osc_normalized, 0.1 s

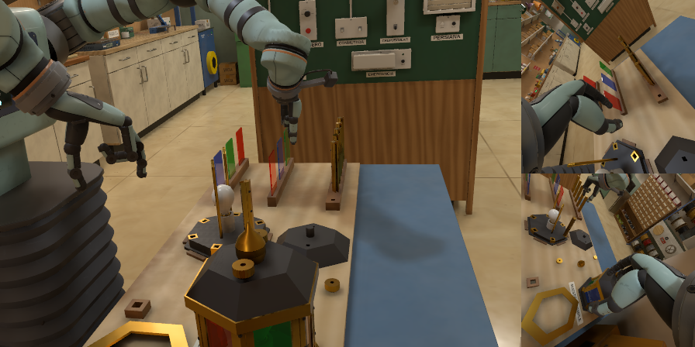R 410 -251 289, 0 0 -100, 80 60 0, 40, tips 13 3 104, 13 75 105, 5 37 62. L 553 190 204, 0 0 -100, 30 -95 0, 15, tips 13 -20 104, 13 -59 106, 5 -36 62. Base. Camera 731 -760 491, -24 91 -35, 97 22 -8

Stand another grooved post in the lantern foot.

[0.000, 0.000, 0.000, 0.000, 0.000, 0.000, 0.00, 0.000, 0.000, 0.000, 0.000, 0.000, 0.000, 0.000, 0.000, 0.000, 0.023, 0.042, 0.002, 0.000, -0.017, -0.104, 0.62, 0.000, 0.000, 0.000, 0.000, 0.000, 0.000, 0.000, 0.000, 0.000, 0.000, 0.000, 0.000]
